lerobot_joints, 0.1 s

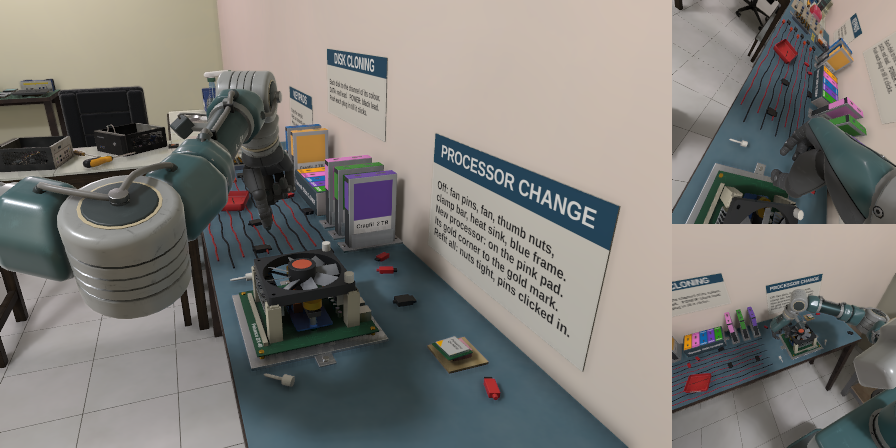R joints 78 36 -69 100 82 -77 -14, 542 -24 124, 7 -20 -98, 30 94 -17, 13, tips 15 27 124, 15 66 125, 7 43 74, -10 40 66, -22 40 59. Torso joints 607. Base. Camera 371 -773 429, 34 86 -38, 93 -37 -1
{"j1.pos": 77.7, "j2.pos": 35.5, "j3.pos": -68.6, "j4.pos": 99.6, "j5.pos": 81.6, "j6.pos": -77.4, "j7.pos": -14.1, "grip.pos": 13, "thumb_x.pos": 15.2, "thumb_y.pos": 26.8, "thumb_z.pos": 124.0, "index_x.pos": 15.0, "index_y.pos": 65.9, "index_z.pos": 125.0, "middle_x.pos": 6.5, "middle_y.pos": 43.5, "middle_z.pos": 73.9, "ring_x.pos": -9.9, "ring_y.pos": 39.9, "ring_z.pos": 66.0, "little_x.pos": -21.7, "little_y.pos": 39.5, "little_z.pos": 59.2, "t1.pos": 606.8, "forward.pos": 0.0, "left.pos": 0.0, "turn_left.pos": 0.0}

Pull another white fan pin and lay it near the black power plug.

{"j1.pos": 78.5, "j2.pos": 38.5, "j3.pos": -71.7, "j4.pos": 107.7, "j5.pos": 64.8, "j6.pos": -74.9, "j7.pos": -5.9, "grip.pos": 14, "thumb_x.pos": 15.4, "thumb_y.pos": 26.6, "thumb_z.pos": 124.1, "index_x.pos": 15.2, "index_y.pos": 66.5, "index_z.pos": 124.7, "middle_x.pos": 6.5, "middle_y.pos": 43.5, "middle_z.pos": 74.0, "ring_x.pos": -9.9, "ring_y.pos": 39.9, "ring_z.pos": 66.2, "little_x.pos": -21.2, "little_y.pos": 39.3, "little_z.pos": 59.3, "t1.pos": 606.8, "forward.pos": -0.1, "left.pos": 0.0, "turn_left.pos": 0.0}
